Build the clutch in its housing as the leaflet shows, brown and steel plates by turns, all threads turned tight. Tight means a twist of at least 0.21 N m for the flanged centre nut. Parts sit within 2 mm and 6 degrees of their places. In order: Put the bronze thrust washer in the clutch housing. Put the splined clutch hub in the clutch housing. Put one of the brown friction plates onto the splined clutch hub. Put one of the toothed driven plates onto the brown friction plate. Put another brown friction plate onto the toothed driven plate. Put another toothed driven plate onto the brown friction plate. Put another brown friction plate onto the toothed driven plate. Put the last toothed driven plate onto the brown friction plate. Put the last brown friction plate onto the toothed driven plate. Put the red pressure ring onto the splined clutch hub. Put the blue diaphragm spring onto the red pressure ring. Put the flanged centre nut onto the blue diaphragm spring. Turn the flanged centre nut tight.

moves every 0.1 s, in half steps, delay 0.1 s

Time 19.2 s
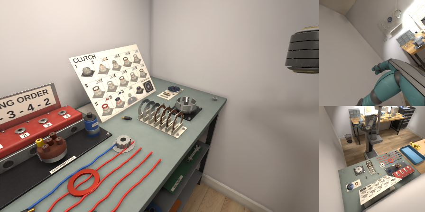C530 R618506330576502565565498424081t513490603i518589604m503590605e580496243

hold
Rm500499500
Ri498500500m500484499
Ri496500500m500463488
Ri496500500m501453468
Ri497500500m502464463
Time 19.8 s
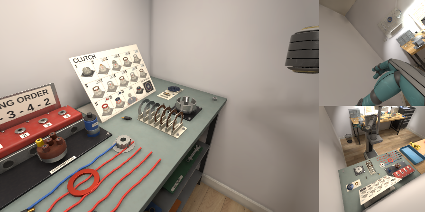C530 R618506330576502565565498424073t513490603i515589604m503563600e580496243

Rm501483472
Rm501496488
Rm500498494
Rm500500496
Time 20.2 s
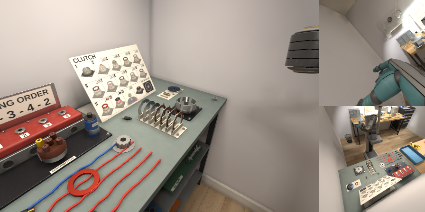C530 R618506330576502565565498424061t513490603i513589604m505537566e580496243

R498500504m500500497
R497502512496494500500
R494504528490486499500
R489508549484476497500
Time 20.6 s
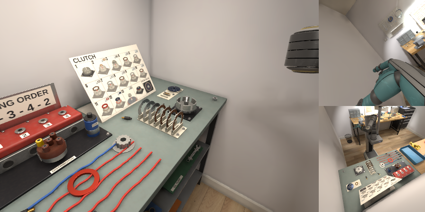C530 R618506331574503567567497426061t513489603i513589604m505537563e580496244

R483514569477468494500
R474520588469456492500
R461526603461446489500
R446532616453438483500
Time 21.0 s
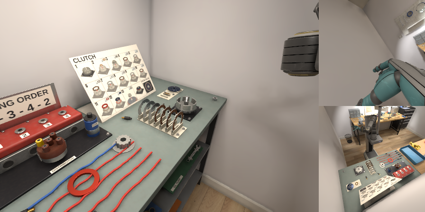C530 R614509344559512580581484443061t513489603i513589604m505537563e579496246

R429542623448430478500
R409554623442422470500
R392566614437414464500
R377580601435408457500
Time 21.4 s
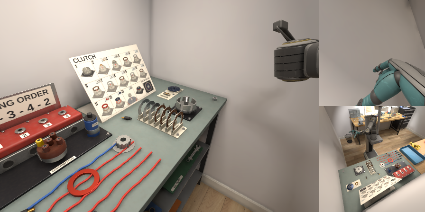C530 R603516364529531591591463483061t513489603i513589604m505537563e577498249

R365594582436404450500
R358606558436400446500e484512525
R354614530440396446500
R346614505444392448500
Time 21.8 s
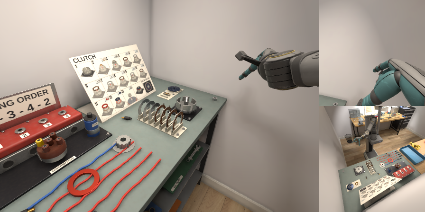C530 R575536380490567573561445558061t513489603i513589604m505537563e575499254

R338610479451390457500
R327598458456390469500
R323584436457394481500
R332570420457400489500
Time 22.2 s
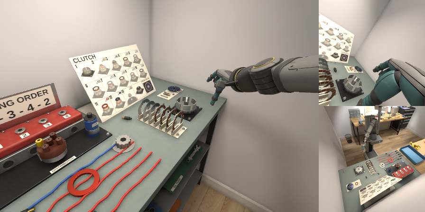C530 R545556375473589536495461592061t513489603i513589604m505537563e572502259

R353558408457410493500e489524537
R383546404460420497500e495522536
R413536406464430497500e498520532
R438526416468440496500e498520528
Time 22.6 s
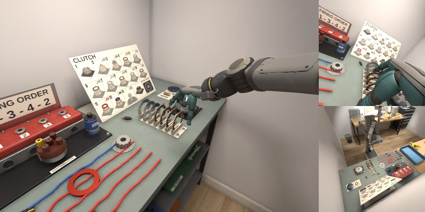C530 R519567358468595496445485582061t513489603i513589604m505537563e569506266

R457518429474452496500
R472512446480464497500
R483506461486476499500
R492504478492486499500
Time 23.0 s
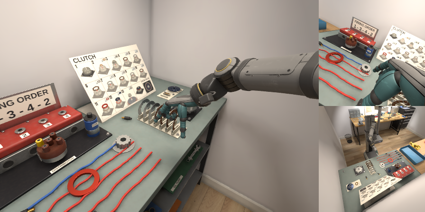C530 R512570344475593473423498564061t513489603i513589604m505537563e568509270

hold
R500500498498498500500
hold
hold
